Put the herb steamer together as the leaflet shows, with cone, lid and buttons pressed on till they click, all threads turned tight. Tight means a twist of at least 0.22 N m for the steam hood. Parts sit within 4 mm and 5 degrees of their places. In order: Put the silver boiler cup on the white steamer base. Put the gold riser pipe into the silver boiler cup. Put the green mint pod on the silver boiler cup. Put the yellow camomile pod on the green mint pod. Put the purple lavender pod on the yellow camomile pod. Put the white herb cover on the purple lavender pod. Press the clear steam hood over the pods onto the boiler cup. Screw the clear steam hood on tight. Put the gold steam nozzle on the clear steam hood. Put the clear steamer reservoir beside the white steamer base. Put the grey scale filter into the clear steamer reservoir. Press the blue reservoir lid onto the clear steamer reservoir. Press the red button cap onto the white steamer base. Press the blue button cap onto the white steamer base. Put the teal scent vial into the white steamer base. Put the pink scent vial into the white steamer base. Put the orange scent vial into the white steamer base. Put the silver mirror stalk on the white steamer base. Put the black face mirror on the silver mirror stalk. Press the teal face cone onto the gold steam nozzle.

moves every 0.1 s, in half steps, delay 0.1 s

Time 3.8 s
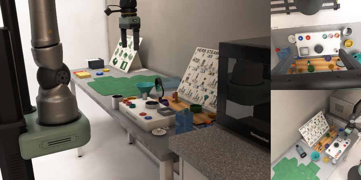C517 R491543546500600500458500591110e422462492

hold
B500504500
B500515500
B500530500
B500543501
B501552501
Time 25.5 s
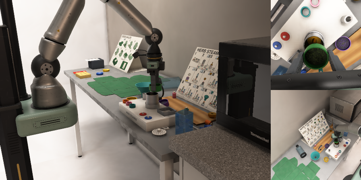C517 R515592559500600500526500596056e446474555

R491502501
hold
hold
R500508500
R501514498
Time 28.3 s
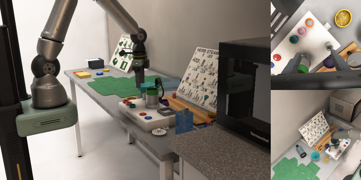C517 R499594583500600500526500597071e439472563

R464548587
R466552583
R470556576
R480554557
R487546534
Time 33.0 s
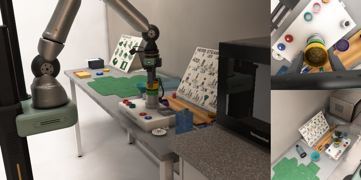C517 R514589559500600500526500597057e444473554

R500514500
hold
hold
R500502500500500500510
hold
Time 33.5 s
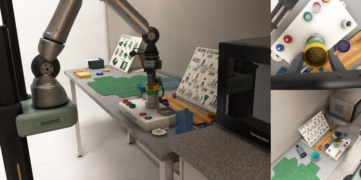C517 R514590559500600500526500597058e445473554

hold
hold
hold
hold
R501480503500500500505
R503462508500498500500
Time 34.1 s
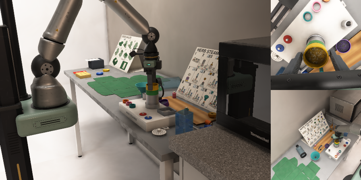C517 R514589559500600500526500597070e444473554

R514464525500494500500
R526476544498488499500
R536486561498478499500
R540494569501472498500
R540514567501472498500
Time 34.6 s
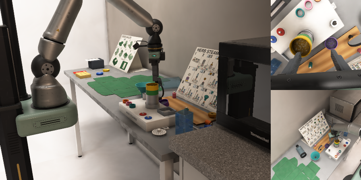C517 R521582572501600500511500599072e446474558

R534532561501474498500
R527552547501476498500
R518566531501482498500
R511580517501490498500
R505584508
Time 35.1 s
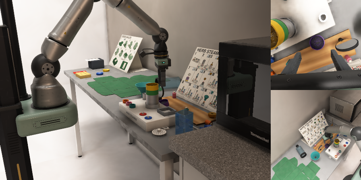C517 R528598583502600500492500600072e458484565

R503572503
R501554503500500500500
R498528499
R500508500
hold
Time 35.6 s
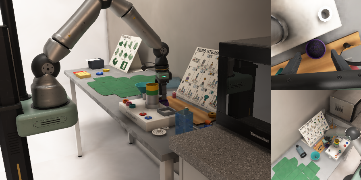C517 R528610584502600500491500600072e464489567

hold
R500524500501500498500
R500548500
R500552500
R500538500
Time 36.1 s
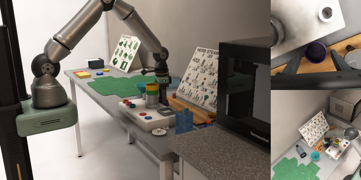C517 R528618584503600500491500600072e467493568

R500520500
hold
hold
hold
R501500498500500500473
hold
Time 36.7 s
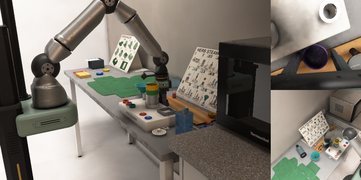C517 R529620584503600500491500600072e468494568

R500500500
hold
hold
hold
R500474500
R500446500499500502500
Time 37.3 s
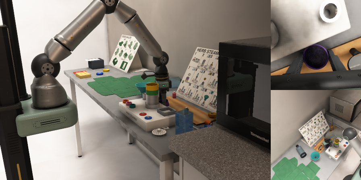C517 R528620584503600500491500600058e467493568

R498422499500500506500
R498410499499500513500
R493402495498500516500
R489404489497500518500
R485414479497500518500
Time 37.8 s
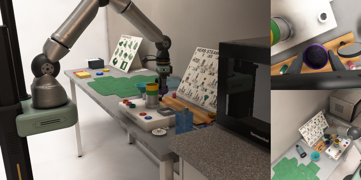C517 R527596583494600499491500600058e459485564

R480426469498500516500
R474442458501500515500
R468460445501500515500
R460478431498500516500
R458490426497500514500
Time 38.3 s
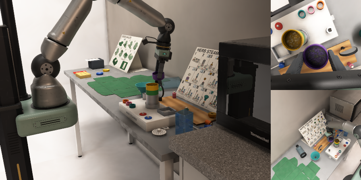C517 R520580572479598499491500600058e454479556

R464504437498500510500
R474512456500500506500
R487510478
hold
hold
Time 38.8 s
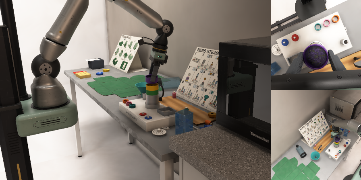C517 R513581559473596498491500600058e452477553

hold
R500506500491500496500
R503512499483500493500
R502518501487500495500
R501520498
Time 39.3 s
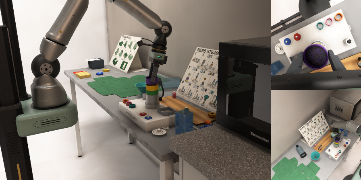C517 R513583559476596490491508599058e452478555

R499512497
R500504500
hold
hold
R500502500501500498510
hold
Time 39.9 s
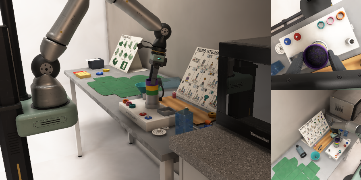C517 R513585559476596489491509599060e453478556

hold
hold
hold
hold
R500476500
R500454494
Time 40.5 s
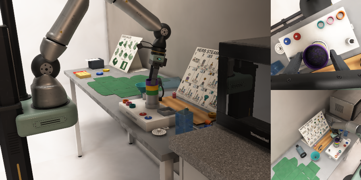C517 R513583559476597490491509599067e452477555

R503456471501500498500
R505470444501500496500
R504482418502500494500
R506488402505500493500
R507496393505500491500
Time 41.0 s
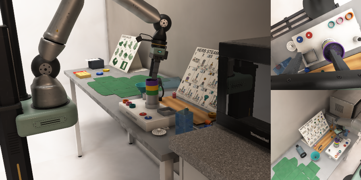C517 R514575542480598492492507599067e447473548

R507502393504498489500
R505514399504498489500
R507526406504500491500
R506544423504500491500
R505558442504500491500
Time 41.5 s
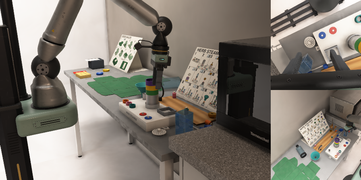C517 R516581515490599496491503600067e449474539

R503572460502500490500
R503584475502500490500
R502594488504500491500
R503598497504500491500
R502584501
